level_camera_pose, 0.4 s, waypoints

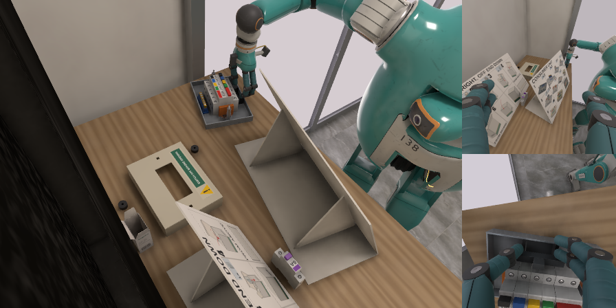R 77 695 824, -1 100 1, 50 1 -87, 46, tips 0 -32 145, 12 30 146, -12 30 147. L 424 326 158, -71 40 58, 63 0 78, 126, tips 0 75 145, 12 -74 147, -12 -74 147. Base. Camera 739, 5 78 62, 100 -7 0
R519674456499600501550501413046t500500500i500500500m500500500 L606581289429540558563500578126t500500500i500500500m500500500 B500500500

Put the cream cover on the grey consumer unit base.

R519671456499600501550501413045m500501500
